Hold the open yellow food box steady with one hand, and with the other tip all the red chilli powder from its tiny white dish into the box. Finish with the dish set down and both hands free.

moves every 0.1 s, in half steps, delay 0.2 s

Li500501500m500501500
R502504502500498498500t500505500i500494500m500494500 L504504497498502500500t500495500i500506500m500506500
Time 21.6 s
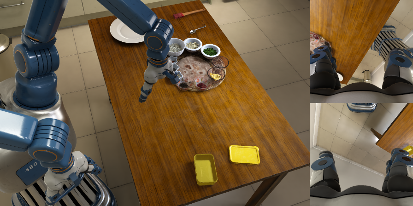C552 R449682329500600500570500571115t500428616i515570617m485570617e377600334 L505685418500600500430500428114t500572616i515429617m485429617e441593439

R507512507501494496500t500511500i500488500m500488500 L511512491496504499500t500488500i500512500m500512500
R514526516503486490500t500508502i500498501m500498501 L522524483494510499500t500492502i500502501m500502501
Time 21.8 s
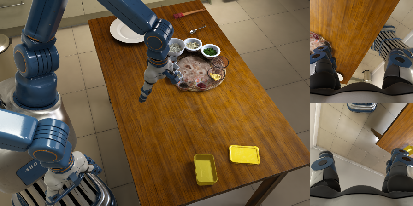C552 R449682329500600500570500572115t500428616i515570617m485570617e377600333 L505685418500600500430500428114t500572616i515430617m485430617e441593439

R523540523504478484500t500510503i500493502m500493502 L536536474490514499500t500489503i500508502m500508502
R529554528503474480500t500501499i500499499m500499499 L547548464484518498500t500499499i500502499m500502499
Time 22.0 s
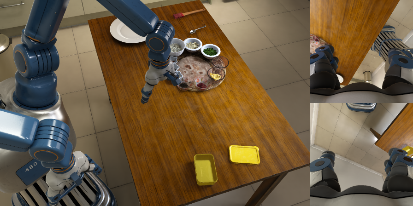C552 R450684330502600501567498574106t500435617i515563618m485563618e377600333 L507687417500600498429499430105t500565617i515437618m485437618e442594438

R536564535503468476500t500501499i500498499m500498499 L556556459482522498500t500499499i500502499m500502499
R540568537501466474500i500500498m500500498 L558562457480524495500i500500498m500500498
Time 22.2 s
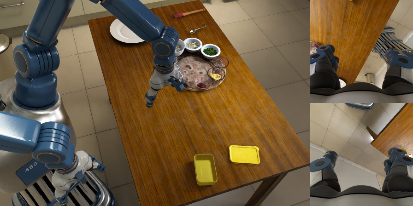C552 R453689332509600503560492580102t500439618i515563619m485563619e378601332 L511692413500600493424496435101t500561618i515438619m485438619e447596435

R538570537502466472500t500501499i500498499m500498499 L558564455481524494500t500500499i500499499m500499499
R537568539500466472500t500503500i500497500m500497500 L558564457481524494500t500491501i500507501m500507501
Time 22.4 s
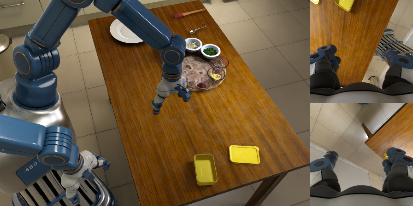C552 R457697336517598505548487587100t500439617i515561618m485561618e380603331 L518699408500599487419492442099t500561617i515440618m485440618e453600431

R537568539498468471500t500513502i500489502m500489502 L558564457481524492500t500499499i500502500m500502500
R537570539496468471500t500501500i500499500m500499500 L558566457479524491500t500496501i500505501m500505501
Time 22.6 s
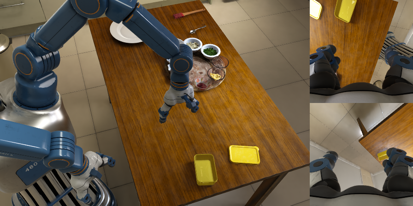C552 R460703339524597508538483591100t500439617i515561618m485561618e383606329 L523704405501598481415491448099t500561617i515439618m485439618e460606429

R538570537494468469500t500507501i500493501m500493501 L556566457479524491500t500490501i500510501m500510501
R538570537494468469500t500495498i500503499m500503499 L554568458481522490500t500502499i500499499m500499499
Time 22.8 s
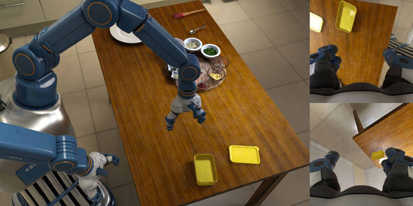C552 R465710344533594510525481595094t500442617i515558618m485558618e388610329 L529711400501597474410489457092t500557617i515442618m485442618e467614428

R537570539492470469500i500503499m500503499 L553572460481522488500i500497499m500497499
R537570539490472468500 L549576464479522487500
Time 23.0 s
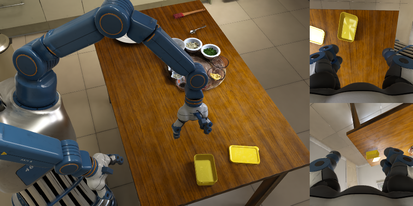C552 R470720349545588514507481598087t500445618i515555619m485555619e393613330 L537721394501594465406489469085t500554618i515446619m485446619e474623428

R540568537488472468500 L546578468479522487500
R536562533486474470500e563558573 L540574471481520488500
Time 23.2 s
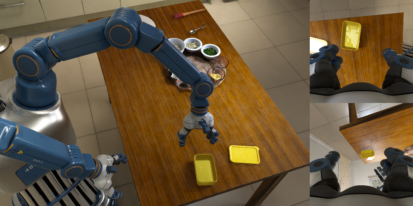C552 R474728353553583517493484598092t500442617i515557618m485557618e401618335 L543729389502591458403492478090t500557617i515444618m485444618e479633428

R531556528487478474500e551560557 L532568474483516488500
R524542521491484479500 L520552482489512491500
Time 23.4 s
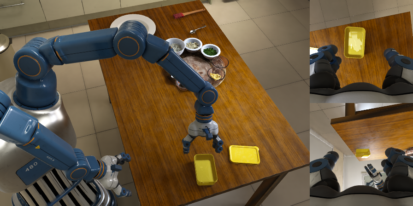C552 R478736357560577520481490598095t500441616i515558618m485558618e409623345 L548738386502587451401494486094t500559616i515442618m485442618e484644429

R516526514494490485500 L513534492493508493500
R507514509495496491500 L504518497495504495500
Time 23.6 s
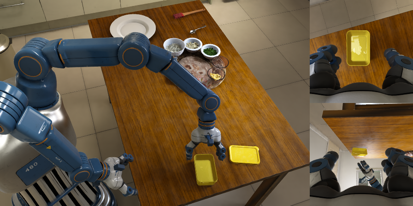C552 R482742360565573521473496596095t500440616i515558618m485558618e415629351 L551745383502585447400498492095t500559616i515442617m485442617e486656429

R502506502 L500506498498502498500
R500500500500500500500
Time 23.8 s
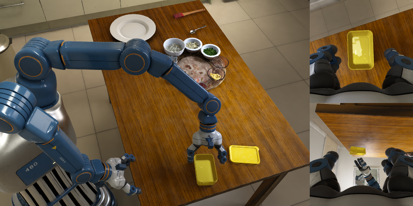C552 R483744362568570522470500595095t500440616i515558618m485558618e417634354 L552748383502583445400500495095t500559616i515442617m485442617e487662429

hold
hold
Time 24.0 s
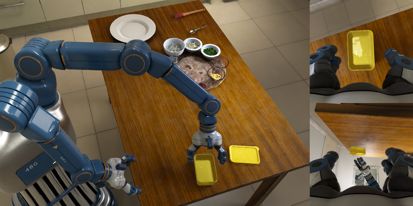C552 R483745362569569521470501595095t500440616i515558618m485558618e418635355 L552749383503583444400500496095t500559616i515442617m485442617e487663429

L500504500
L500514498
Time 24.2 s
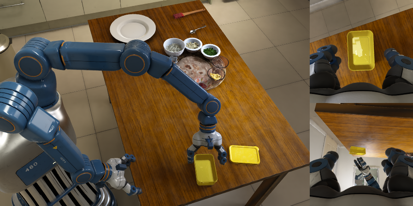C552 R483745362569569522470500595095t500440616i515558618m485558618e418635355 L552749382503583444400500496095t500559616i515442617m485442617e487663429

L501526494
L503536492
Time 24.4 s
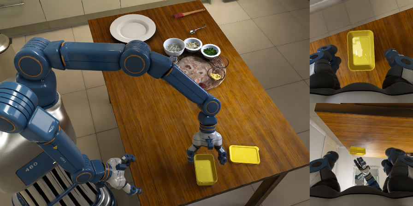C552 R483744362569569522470500595095t500440616i515558618m485558618e418635355 L552749382503583444400500496095t500559616i515442617m485442617e487663429

L501540492
L501538494
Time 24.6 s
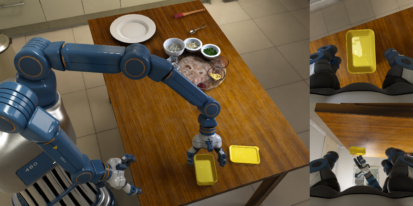C552 R483744362569569522470500595095t500440616i515558618m485558618e418635355 L553752382503583444400500496095t500559616i515442617m485442617e487666428

L501532494
L501526496
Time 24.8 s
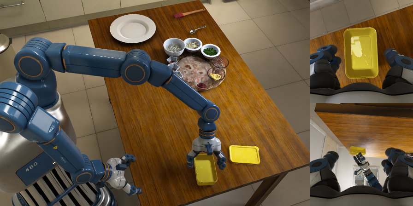C552 R483745362569570522470500595095t500440616i515558618m485558618e418635355 L553756381502583444400500496095t500559616i515442617m485442617e487671426

L501518496
L500512498
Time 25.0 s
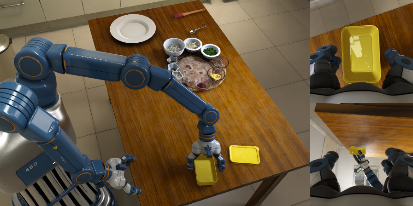C552 R483745362569570522470500595095t500440616i515558618m485558618e418635355 L553761380503583444400500496095t500559616i515442617m485442617e486676425

L500506498
hold
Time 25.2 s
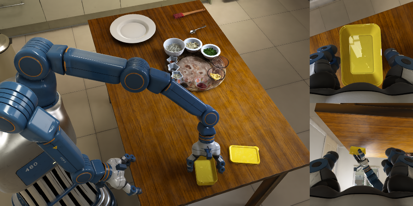C552 R483745362569570522470500595095t500440616i515558618m485558618e418635355 L553763380502583444400500496095t500559616i515442617m485442617e486679425

L500500500
Lt500496500i500503500m500503500
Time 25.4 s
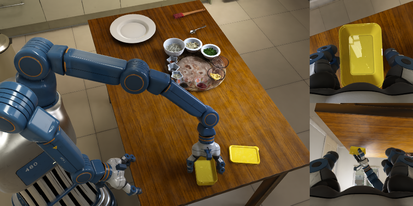C552 R483745362569570522470500595095t500440616i515558618m485558618e418635355 L553763379503583444400500496095t500559616i515442617m485442617e486680424

Lt500491500i500509500m500509500
Lt500488500i500512500m500512500
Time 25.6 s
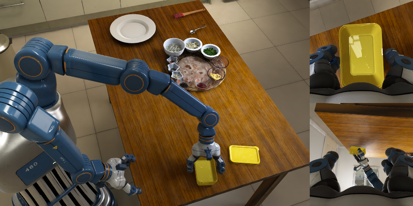C552 R483745362569570522470500595095t500440616i515558618m485558618e418635355 L553763379503583444400500496095t500559616i515442617m485442617e486681424

Lt500492500i500507500m500507500
Lt500496500i500503500m500503500
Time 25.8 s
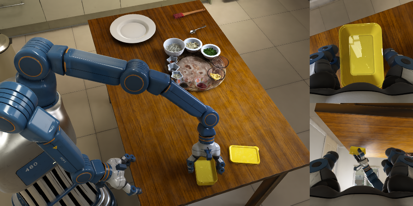C552 R483745362569570522470500595095t500440616i515558618m485558618e418635355 L553764379503583444400500496086t500555616i515446617m485446617e486681424

Lt500498500i500502500m500502500
Lt500498500
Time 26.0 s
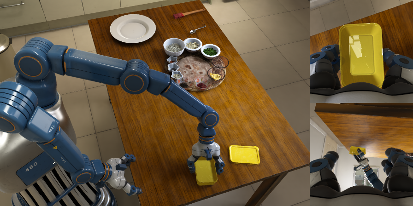C552 R483745362569570522470500595095t500440616i515558618m485558618e418635355 L553764379503583444400500496076t500549616i515451617m485451617e486681424

Lt500494500i500505500m500505500
Lt500489499i500509500m500508500
Lt500488498i500510499m500509499
Lt500488498i500511499m500510499
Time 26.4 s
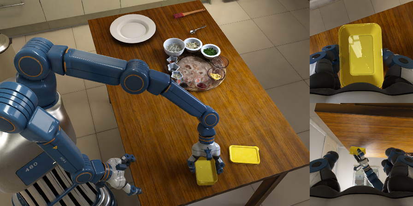C552 R483745362569570522470500595095t500440616i515558618m485558618e418635355 L553764379503583444400500496072t500547616i515452617m485453617e486681424

Lt500490499i500510499m500508499
Lt500492500i500508500m500507500
Lt500494500i500507500m500505500
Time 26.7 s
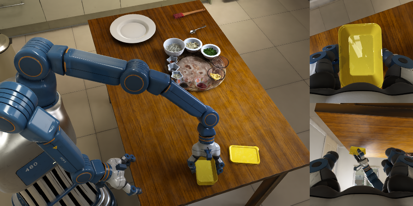C552 R483745362569570522470500595095t500440616i515558618m485558618e418635355 L553764379503583444400500496070t500546616i515453617m485454617e486681424

Lt500495500i500506500m500504500
L498498502
L492498501500506500500
L484498500500514500500
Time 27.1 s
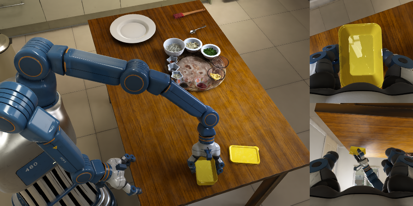C552 R483745362569570522470500595095t500440616i515558618m485558618e418635355 L553764379503583444400500496070t500546616i515453617m485454617e486681424

L472496498500524500500
L460496499500532500500
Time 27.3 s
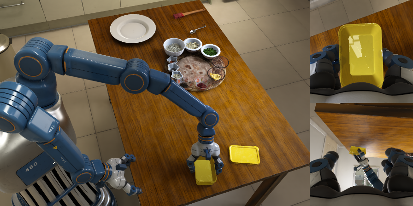C552 R483745362569570522470500595095t500440616i515558618m485558618e418635355 L552763380502583444400500497070t500546616i515453617m485454617e486680424

L450496498500540500500
L444496497500546500500m500505500
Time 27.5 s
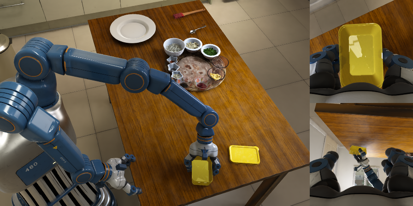C552 R483745362569570522470500595095t500440616i515558618m485558618e418635355 L548763379495583445400500509070t500546616i515453617m485454617e486679424

L442496497500548502500
L442496497500548502500
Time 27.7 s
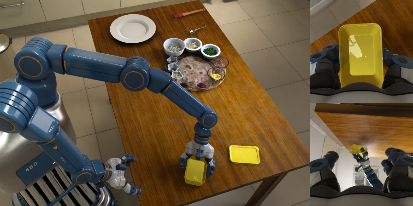C552 R483745362569570522470500595095t500440616i515558618m485558618e418635355 L543763379486583446403501525070t500546616i515453617m485454617e486678425

L442498497500548500500
L442498499500550500500
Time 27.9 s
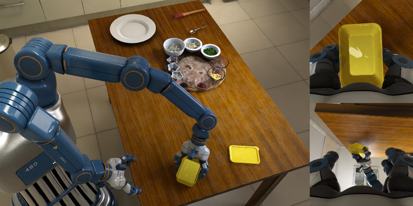C552 R483745362569570522470500595095t500440616i515558618m485558618e418635355 L538763379479583449408500539070t500546616i515453617m485454618e486677424

L442500497500550500500
L442502497500548500500
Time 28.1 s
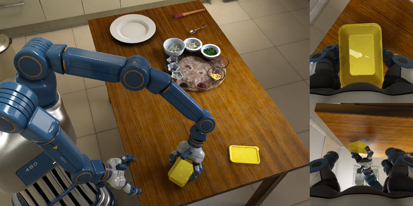C552 R483745362569570522470500595095t500440616i515558618m485558618e418635355 L530762378467583455419500559070t500546616i515453617m485454618e486675423

L442502497502548500500
L444500497502546500500
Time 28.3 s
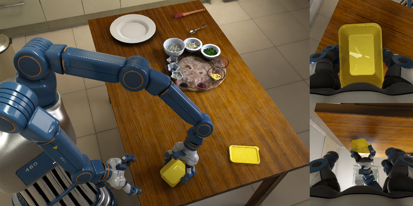C552 R483745362569570522470500595095t500440616i515558618m485558618e418635355 L524763378459583462432501573070t500546616i515453617m485454618e486674421

L450500498500542502500
L458502497500536502500
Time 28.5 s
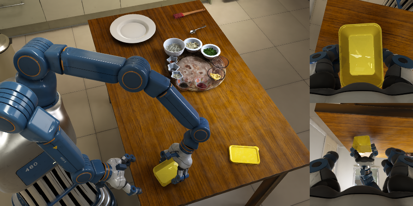C552 R483745362569570522470500595095t500440616i515558618m485558618e418635355 L517763377453583470447500585070t500546616i515453617m485454618e486672419

L470502498500524500500
L480500499500514500500t500495500i500505500m500503500
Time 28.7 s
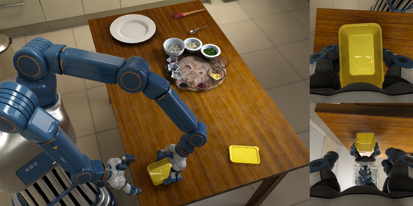C552 R483745362569570522470500595095t500440616i515558618m485558618e418635355 L512763377449583478461500592070t500546616i515453617m485454618e486670416

Lt500499500i500501500m500501500
L498500500500502500500t500501500i500499500m500499500
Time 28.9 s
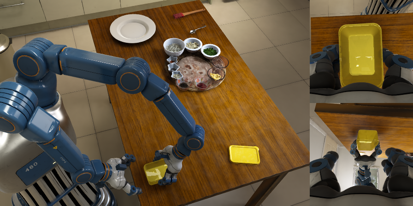C552 R483745362569570522470500595095t500440616i515558618m485558618e418635355 L509763377447583482468500595070t500546616i515453617m485454618e485669415

Lt500501500i500498500m500498500
Lt500502500i500498500m500498500
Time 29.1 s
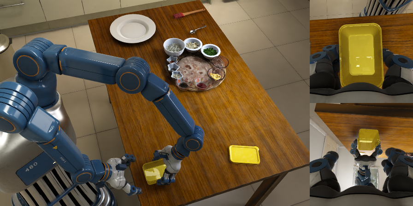C552 R483745362569570522470500595095t500440616i515558618m485558618e418635355 L508763377447583483470500595071t500547616i515452618m485454618e485669414

Lt500503500i500497500m500497500
Lt500508500i500494500m500494500
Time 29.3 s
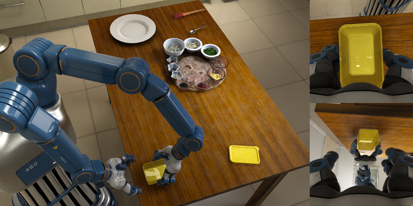C552 R483745362569570522470500595095t500440616i515558618m485558618e418635355 L508764377447583483470500595074t500548616i515451618m485452618e485669414

Lt500508500i500494500m500493500
Lt500506500i500496500
hold
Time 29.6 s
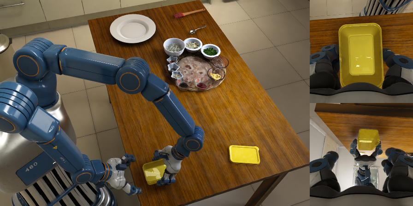C552 R483745362569570522470500595095t500440616i515558618m485558618e418635355 L508764377447583483470500595078t500550616i515449618m485451618e485669414

hold
hold
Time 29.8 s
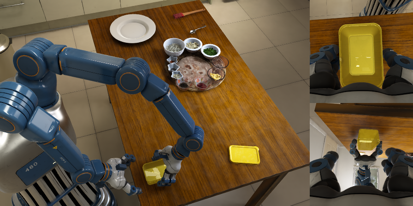C552 R483745362569570522470500595095t500440616i515558618m485558618e418635355 L508764377447583483470500595086t500555616i515446618m485447618e485669414

R500500502 L498486500
R502500502 L498470502500498500500
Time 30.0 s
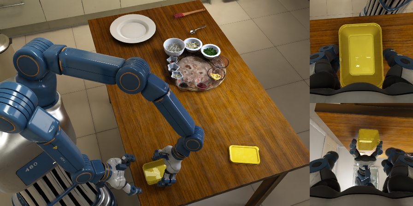C552 R483745362569570522470500595095t500440616i515558618m485558618e418635355 L508764377447583483470500595088t500556616i515446618m485445618e485669414

R501500504 L499450504504492501500
R503502506 L501434510510486499500
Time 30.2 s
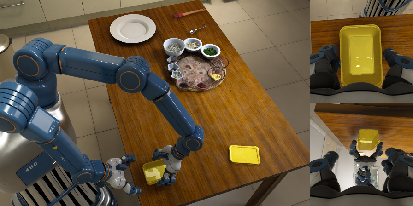C552 R483745362569570522470500595095t500440616i515558618m485558618e418635355 L508762377447583483470500595088t500556616i515445618m485445618e485668414

R505502507 L503424527520472499500
R505502505 L502426545528456500500t500498500i500502500m500502500
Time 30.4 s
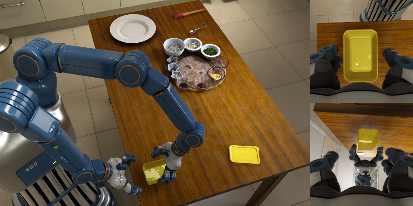C552 R484745362569570522470500595095t500440616i515558618m485558618e418635355 L508755377447583483466498594088t500556616i515445618m485445618e485662416

R505502507 L504440567534442500500t500492500i500508500m500508500
R505502507 L505458585538434501500t500489500i500511500m500511500
